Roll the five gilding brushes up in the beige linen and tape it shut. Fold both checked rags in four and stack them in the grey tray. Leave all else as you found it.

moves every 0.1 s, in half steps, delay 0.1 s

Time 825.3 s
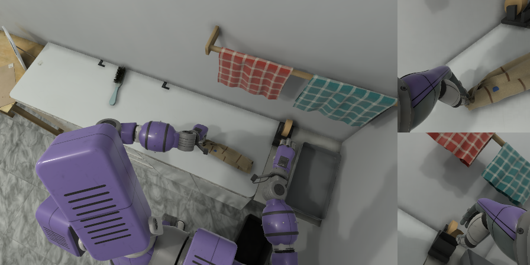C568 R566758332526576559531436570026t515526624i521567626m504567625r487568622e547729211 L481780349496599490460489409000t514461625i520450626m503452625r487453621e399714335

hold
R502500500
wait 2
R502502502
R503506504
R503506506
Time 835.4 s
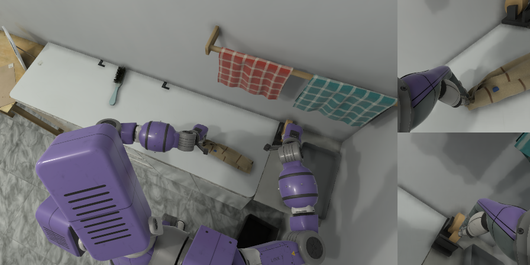C568 R572759344507599516540483590000t514540626i517551626m504547626r487547622e560712239 L481780349496599490460489409000t514461625i520450626m503452625r487453621e399714335

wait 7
R500498500
R500496500
R500494502
R500494502
R500494502
R500494500
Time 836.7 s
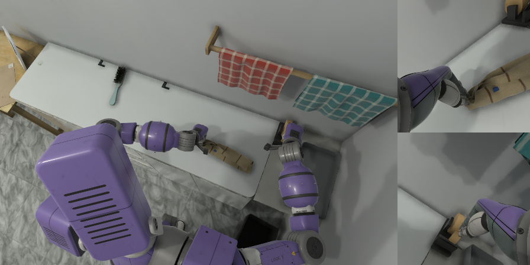C568 R572758344507599515540483590000t514540626i517551626m504546625r487547622e560712239 L481780349496599490460489409000t514461625i520450626m503452625r487453621e399714335

R502494500
R502494502
R500496502
R498496500
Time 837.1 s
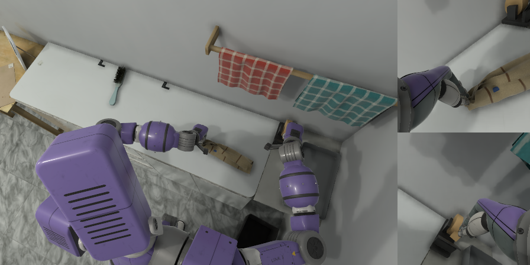C568 R573757344508598516540483590000t514540626i517551626m504546625r487547622e561711239 L481780349496599490460489409000t514461625i520450626m503452625r487453621e399714335

R500496500
R500496500
R500496500
R500496502
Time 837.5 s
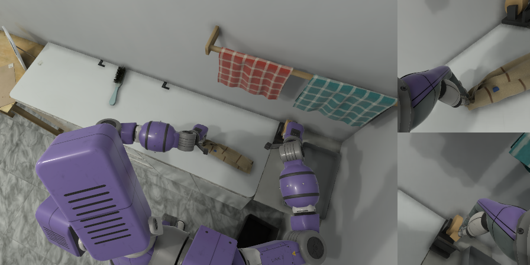C568 R573756344507599516540483590000t514540626i517551626m504546625r487547622e561711239 L481780349496599490460489409000t514461625i520450626m503452625r487453621e399714335

R500496502
R500496500
R500496500
hold
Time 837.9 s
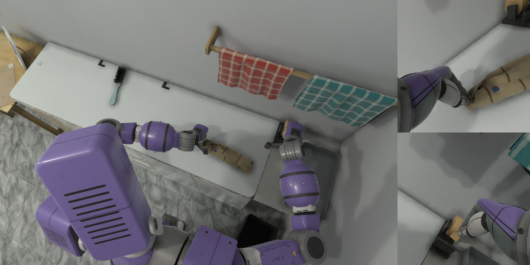C568 R573755344507599516540483590000t514540626i517551626m504546625r487547622e561711239 L481780349496599490460489409000t514461625i520450626m503452625r487453621e399714335

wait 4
R498500500
hold
hold
hold
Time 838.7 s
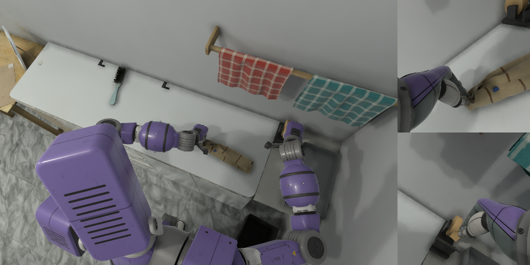C568 R572755344507599516540483590000t514540626i517551626m504546625r487547622e561711239 L481780349496599490460489409000t514461625i520450626m503452625r487453621e399714335

R498494498504500499500 L500500500497500496500
R491488495508500497500 L498500500495498493500
R479486485511500494500 L496500501492498487500
R467488475515500493500 L498502500489498484500
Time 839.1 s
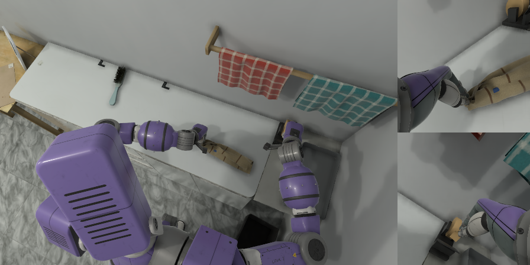C568 R570753343510597521540477589000t514540626i517551625m504546625r487547622e561711236 L481780349501599487460488409000t514461625i520450626m503452625r487453621e396714335

R461492474517500493500 L498502500487498486500
R457498477517500493500e499504460 L498500502490498488500
R456504479517498493500e496510466 L498500502492498489500
R454506480517498493500 L498500502492498491500
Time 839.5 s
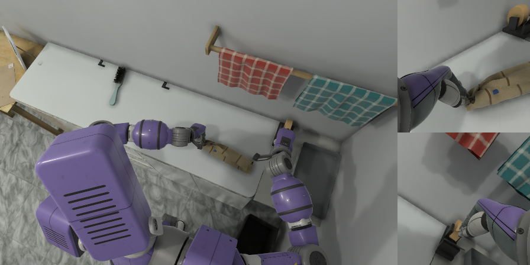C568 R561751338515593533538463585000t514539626i517551625m504546625r487547622e561712227 L482780349511597479460485410000t514461625i520450626m503452625r487453621e391714334

R450508480515500493500 L498502500492498491500
R448506483515500493500 L498498500495498493500
R448510483513500496500 L498500500495498493500
R448510483513500496500 L498500502493498493500
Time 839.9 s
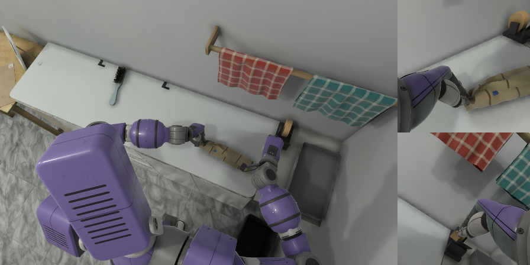C568 R552753335519588543536453581000t514539626i517551625m504546625r487547622e558717223 L481780349516595475460483410000t514461625i520450626m503452625r487453621e389715333

R449510485511500494500 L498502502493498495500
R449510485511500494500 L498502500495500495500
R449510487511500494500 L500500500495500493500
R449510487513500494500e472530489 L500500500495498493500
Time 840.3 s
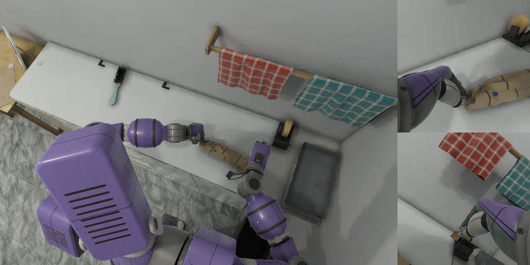C568 R539755331523583551533444576000t514539626i517551625m504546625r487547622e551726218 L481780349522593470460481410000t514461625i520450626m503452625r487453621e387715333

R449512487513500496500 L498500500495498493500
R447514487513500496500 L498500502495498493500
R449516488513500494500 L498502502495498495500
R449516488513500494500
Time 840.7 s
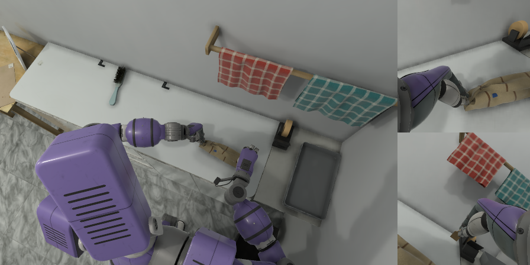C568 R528757328526576560531435569000t514539626i517551625m504546625r487547622e544734216 L481780349527591467461479411000t514461625i520450626m503452625r487453621e385715332

R452516490513500494500 L500500498500500498500
R452518490511500494500 L500500498500500498500
R450520492511500494500e462528494 L500500500500500498500
R450522492513500496500 L500500500498500498500
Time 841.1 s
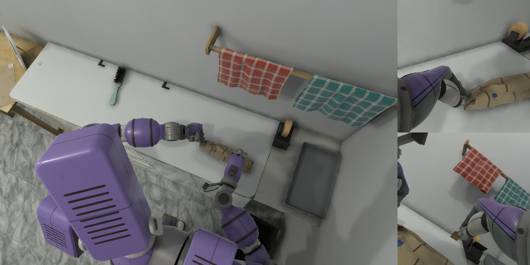C568 R517761326530569566528427563000t514539626i517551625m504546625r487547622e534741213 L481780349528590467460479411000t514461625i520450626m503452625r487453621e384715332

R452524492513500496500 L500500500498500498500
R452526494511500494500 L500500500499500496500
R453526496511500494500
R455526496511500494500 L500500500500498498500
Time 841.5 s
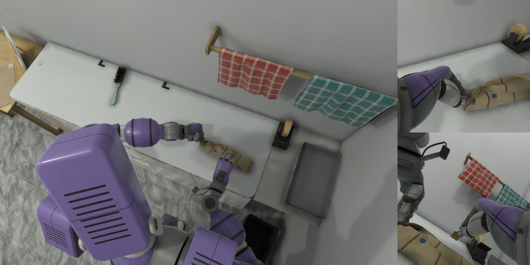C568 R507766325532561572525421556000t514539626i517551625m504546625r487547622e525746213 L481780349530589466460479411000t514461625i520450626m503452625r487453621e384716331

R463524498510500496500
R473518499508498497500 L498500500498500498500
R488508500
L500500500500500500500
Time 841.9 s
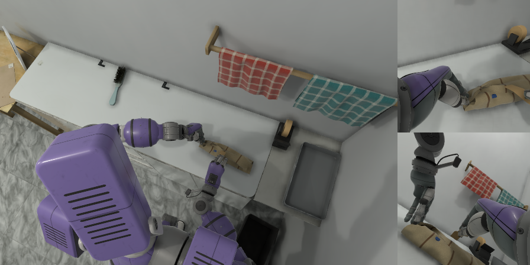C568 R501769325533556576522417551000t514539626i517551625m504546625r487547622e520748214 L481780349531589465460479411000t514461625i520450626m503452625r487453621e383716331

R500500500
hold
hold
R500502502502500500500
R501504506504500499500
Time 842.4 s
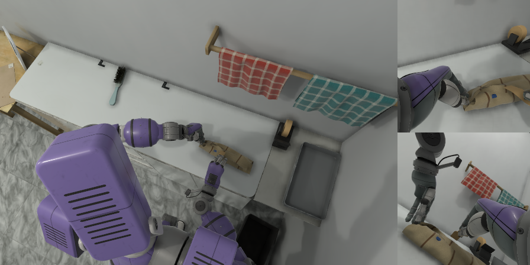C568 R501769325533556576522417551000t514539626i517551625m504546625r487547622e520748214 L481780349531589466460479411000t514461625i520450626m503452625r487453621e383716331

R502506510506500499500
R504508510508502497500
R504510511510502496500
R504512511510500496500
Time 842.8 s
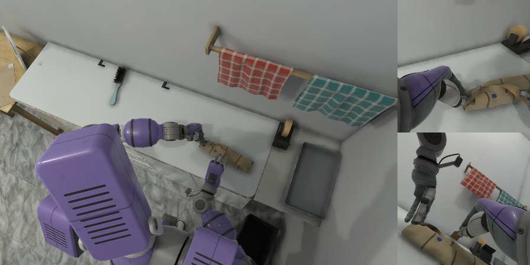C568 R501771327535551578521414547000t514539626i517551625m504546625r487547622e519749216 L481780349531589466460479411000t514461625i520450626m503452625r487453621e383716331

R503514508508500497500
R503514506508500497500
R501514506506500497500
R501516504506500497500
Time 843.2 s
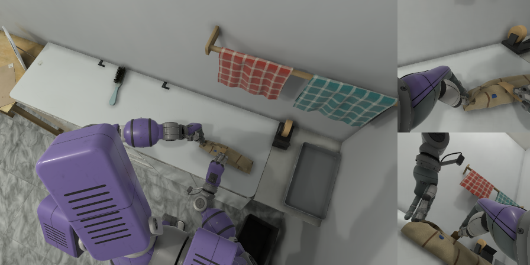C568 R502773329536546581519411542000t514539626i517551625m504546625r487547622e518750219 L481780349531589466460479411000t514461625i520450626m503452625r487453621e383716331

R500516502
R500514500504500499500
R500516498
R499514496
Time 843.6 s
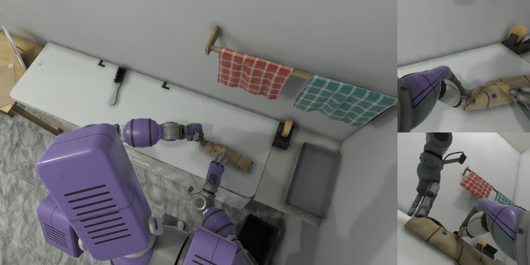C568 R502777329537542583518409538000t514539626i517551625m504546625r487547622e517751221 L481780349531589466460479411000t514461625i520450626m503452625r487453621e383716331

R499510494
R497508494
hold
hold
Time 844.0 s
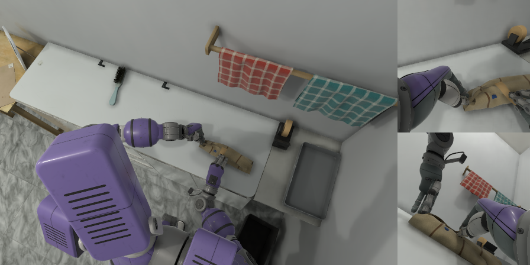C568 R502779328537542583518409538000t514539626i517551625m504546625r487547622e517751221 L481780349531589466460479411000t514461625i520450626m503452625r487453621e383716331

hold
hold
hold
hold
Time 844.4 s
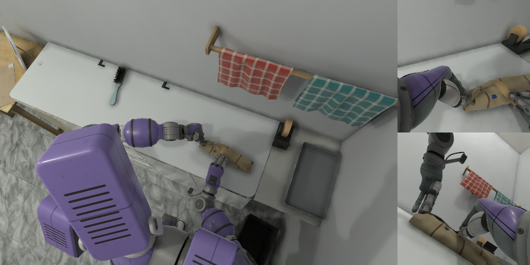C568 R501779328537542583518409539000t514539626i517551625m504546625r487547622e517751221 L481780349531589466460479411000t514461625i520450626m503452625r487453621e383716331

hold
hold
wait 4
R500498500 L500500502
R500496500 L500498502
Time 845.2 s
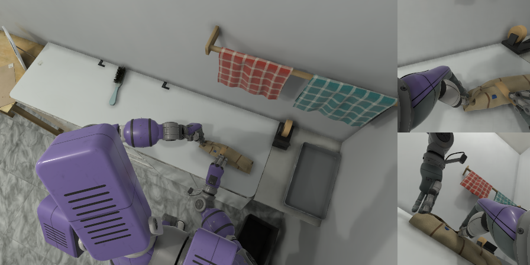C568 R501779328537542583518409539000t514539626i517551625m504546625r487547622e517751221 L481780349531589465460479411000t514461625i520450626m503452625r487453621e383716331

R502492500502500498500 L500494502498500500500
R502490500 L501492504
R500488502 L501492506498500500500
R500488500 L501494504
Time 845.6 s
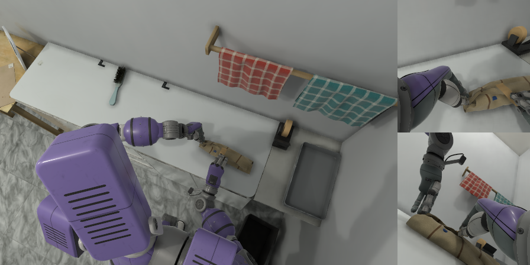C568 R502777328537542583517409538000t514539626i517551625m504546625r487547622e517751220 L481779350531588465460478411000t514461625i520450626m503452625r487453621e384715332

R500490500502500500500 L501494504498500500500
R500490500 L501492504
R500490500 L500492502498500502500
R500494500 L500496502
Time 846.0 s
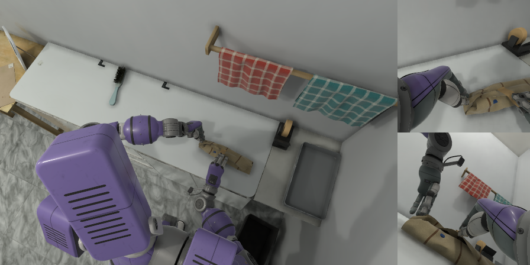C568 R502774328537541583517409537000t514539626i517551625m504546625r487547622e518750220 L481777351530588463460477411000t514461625i520450626m503452625r487453621e384714332

R500498500500500498500
hold
hold
hold
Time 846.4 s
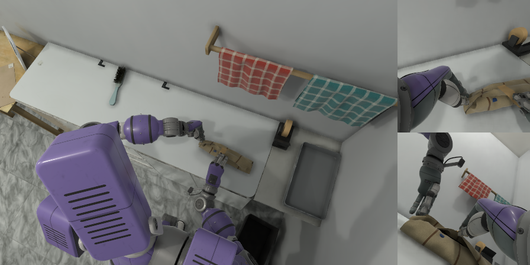C568 R502774328537541583516409537000t514539626i517551625m504546625r487547622e518750220 L482777351530588463460476411000t514461625i520450626m503452625r487453621e384714333

hold
R500498502 L500498500498500500500
R500496502 L498498502
R502494502 L499496504496500501500
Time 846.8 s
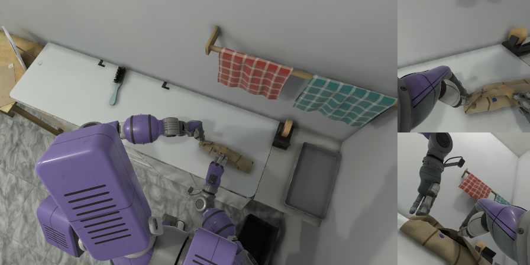C568 R502774329537541583516409537000t514539626i517551625m504546625r487547622e518750220 L482777351530588462460475411000t514461625i520450626m503452625r487453621e384714333

R502494500 L501496504494498501500
R502492500 L502496502494498503500e507488507
R502492500 L500496502494500503500
R500496498500500502500 L498496500494500503500
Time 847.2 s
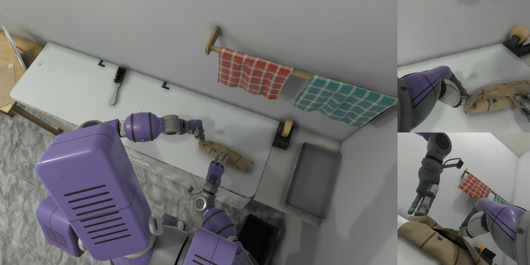C568 R502772329537541583516409537000t514539626i517551625m504546625r487547622e518750219 L482776351529587459462472412000t514461625i520450626m503452625r487453621e385712334

R499500494
R499500494 L499500496498500500500
R499502492 L499500496
R497504492 L497500496
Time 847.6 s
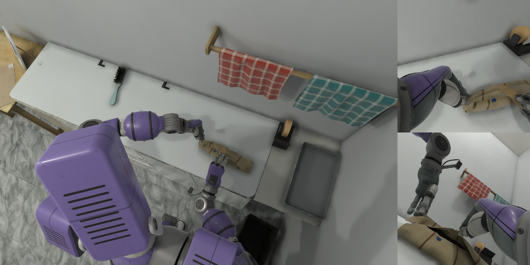C568 R502772328537541583517409537000t514539626i517551625m504546625r487547622e519750219 L481776351528586457462469413000t514461625i520450626m503452625r487453621e386711334

R497502494 L497500496
R497502494 L497502496
L499502496
R500502498
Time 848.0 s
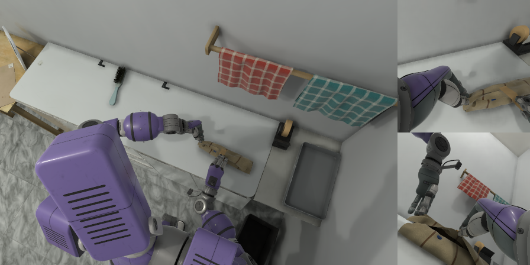C568 R501773326537541583517409537000t514539626i517551625m504546625r487547622e518750218 L481776350528586457462469413000t514461625i520450626m503452625r487453621e385712334

hold
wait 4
R498502498 L498500498
R497504496 L497502496
R497506494 L497504496500502500500
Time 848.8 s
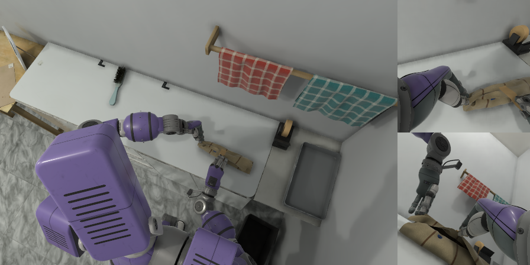C568 R501773326537541583517409537000t514539626i517551625m504546625r487547622e518750218 L481776349528586457462469413000t514461625i520450626m503452625r487453621e385712334

R497506494 L499504496
R497508494 L499504496
R499508496 L497504494
R499506496 L497504494
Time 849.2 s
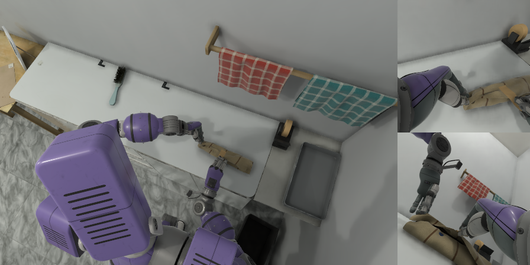C568 R501775325537541583517409537000t514539626i517551625m504546625r487547622e518750217 L480777348527586457461469413000t514461625i520450626m503452625r487453621e384712333

R498506498 L499506496
R498508498 L499506496
R500508498 L499506496
R500508498498500500500 L498506498
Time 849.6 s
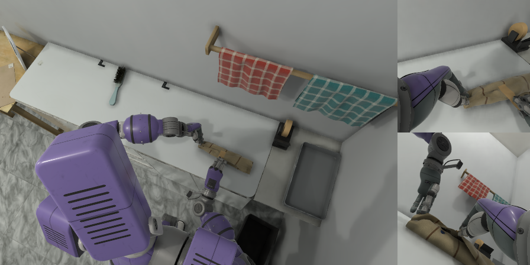C568 R500776324537541583517409537000t514539626i517551625m504546625r487547622e517750217 L480778347527586457461469413000t514461625i520450626m503452625r487453621e384713333

R498508498 L500506498
R498508500 L500506498
R500508500498500500500 L500506498
R502508500 L500506498
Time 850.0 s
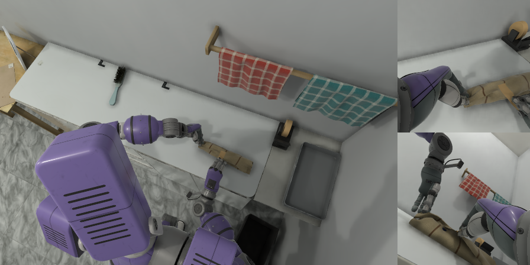C568 R500778324537542583517409538000t514539626i517551625m504546625r487547622e517750217 L480779347527586457461469413000t514461625i520450626m503452625r487453621e384713333

R500508500498500500500 L502506498
R500508502 L502506498
R500506502 L500506500
R500504500498500500500 L500504500
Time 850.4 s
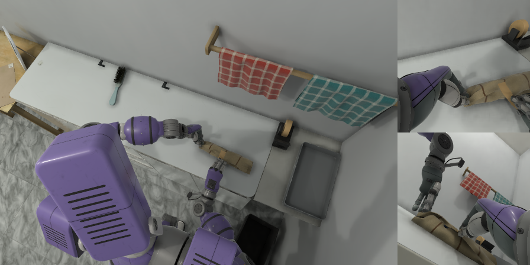C568 R500780324537543583517410539000t514539626i517551625m504546625r487547622e517750218 L480781347527586457461469413000t514461625i520450626m503452625r487453621e384714332

R500502500
hold
hold
R500498502496500503500 L500500498t503483494i500508497m501502499r500499501
